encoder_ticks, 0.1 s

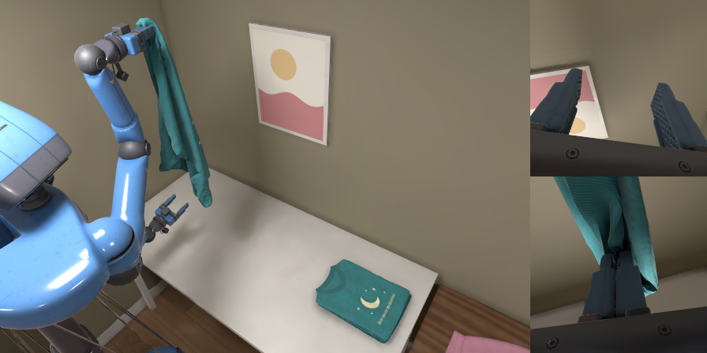R joints -38 110 85 -27 -104 -7, 519 1 1957, 98 20 -1, -20 98 0, 6. L joints -1 -11 99 34 9 -52, 582 226 1090, 99 7 9, -10 94 31, 70. Torso joints 818. Base. Camera -127 -966 2286, 58 51 -64, 61 -79 -8
1619,3305,3013,1743,864,1971,6,2035,1919,3175,2434,2154,1451,70,818,0,0,2048

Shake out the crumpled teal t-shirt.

1619,3304,3014,1743,865,1972,3,2003,1941,3142,2366,2260,1500,70,818,0,0,2048
